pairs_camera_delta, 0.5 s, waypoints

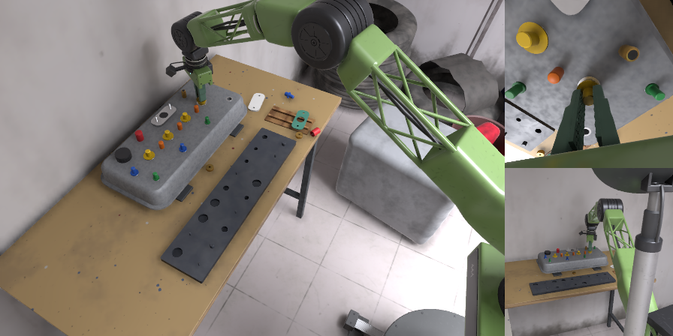R -167 -226 1260, 0 63 77, -50 -67 55, 13. Camera 933, 0 -63 -77

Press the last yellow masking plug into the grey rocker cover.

position x=+0 y=+8 z=+9 rotation rx=-0.3 ry=-0.4 rz=+0.0 grip=-13
